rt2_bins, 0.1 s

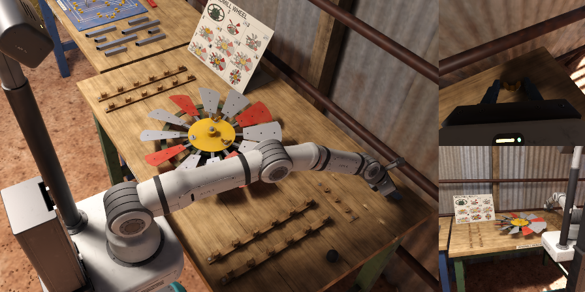R 933 -202 20, 66 -22 -72, -32 -95 0, 52. Base. Camera -79 -660 1202, 36 58 -73, 86 -51 2

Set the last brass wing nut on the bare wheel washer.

0 129 128 127 128 128 128 133 128 128 128
